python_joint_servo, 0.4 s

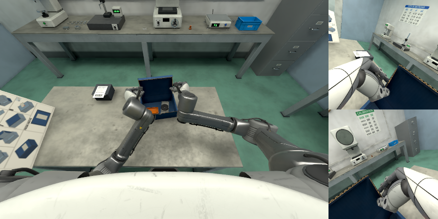R joints 35 35 -65 117 -14 -80 149, 630 -57 177, 58 59 -56, 69 -72 -5, 12, tips 16 35 134, 26 65 137, 7 60 136, -11 46 60. L joints 7 7 -32 120 -36 -79 116, 595 148 175, 73 -39 -56, -43 -90 6, 12, tips 16 -35 135, 28 -67 138, 7 -59 135, -11 -47 60. Torso joints 790. Base. Head 0 56. Camera 126 -1 677, 56 0 -83, 0 -100 0
right.servo_j([0.607, 0.612, -1.133, 2.045, -0.248, -1.394, 2.598])
right.gripper.move(0.012)
right.move_thumb(0.016, 0.035, 0.134)
right.move_index(0.026, 0.065, 0.137)
right.move_middle(0.007, 0.060, 0.136)
right.move_ring(-0.011, 0.046, 0.060)
left.servo_j([0.114, 0.127, -0.561, 2.090, -0.622, -1.376, 2.026])
left.gripper.move(0.012)
left.move_thumb(0.016, -0.035, 0.135)
left.move_index(0.028, -0.067, 0.138)
left.move_middle(0.007, -0.059, 0.135)
left.move_ring(-0.011, -0.047, 0.060)
torso.move(0.790)
base.move(0.000, 0.000, 0.000)
head.move(0.001, 0.978)

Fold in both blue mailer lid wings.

right.servo_j([0.621, 0.736, -1.141, 2.069, -0.142, -1.085, 2.526])
right.gripper.move(0.042)
right.move_thumb(0.013, 0.017, 0.134)
right.move_index(0.024, 0.081, 0.133)
right.move_middle(0.007, 0.078, 0.135)
right.move_ring(-0.011, 0.043, 0.070)
left.servo_j([0.103, 0.263, -0.549, 2.175, -0.346, -1.244, 1.913])
left.gripper.move(0.040)
left.move_thumb(0.013, -0.019, 0.132)
left.move_index(0.024, -0.080, 0.132)
left.move_middle(0.006, -0.077, 0.134)
left.move_ring(-0.011, -0.044, 0.071)
